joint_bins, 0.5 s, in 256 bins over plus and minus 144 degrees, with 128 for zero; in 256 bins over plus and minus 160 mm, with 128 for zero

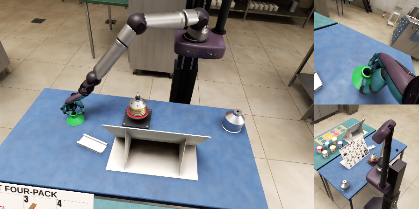R joints 59 88 2 49 -1 1 32, 474 -608 37, 37 4 -93, 12 -99 0, 28, tips 16 17 107, 16 77 108, 6 43 74, -10 41 66, -21 40 59. Torso joints 887. Base. Camera 1227 -146 893, -73 -2 -68, -9 99 7

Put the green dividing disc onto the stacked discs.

128 128 128 128 128 128 128 47 128 133 127 128 124 127 128 128 128 128 128 128 128 128 128 128 128 128 128
